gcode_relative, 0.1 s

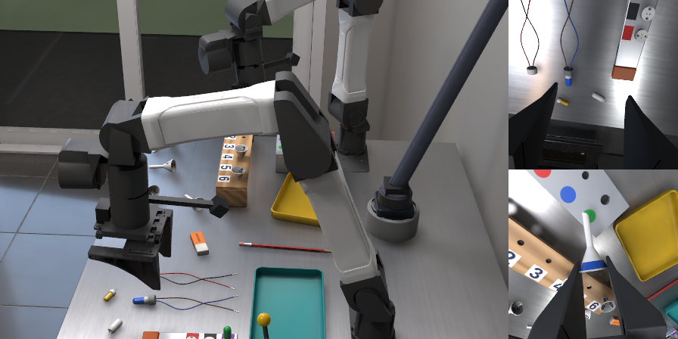R 246 -194 117, -14 13 -98, -84 50 19, 29. L 396 294 117, 3 -3 -100, 6 100 -3, 75. Camera 211 1195 851, 4 -85 -52, -100 -5 1

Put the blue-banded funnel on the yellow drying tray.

T1 G91 G1 X-6.7 Y15.2 Z-2.5 A-4.6 B-0.1 C3.9 S25.7
